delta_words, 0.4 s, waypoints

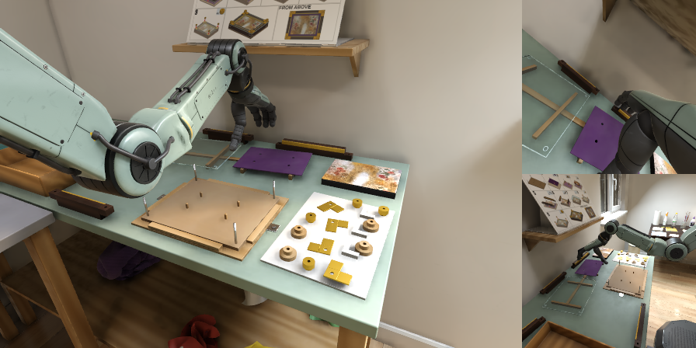R -45 316 828, 0 100 1, 39 -1 92, 115, tips 19 -37 132, 27 149 133, 5 149 134, -16 149 129. Base. Camera 411, -2 46 89, 100 3 0

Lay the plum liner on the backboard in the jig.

R right 62 down 46 away 20 tipaway 1 ccw 3 tipright 1t500499500i500500500m500500500r500501500 B500500500
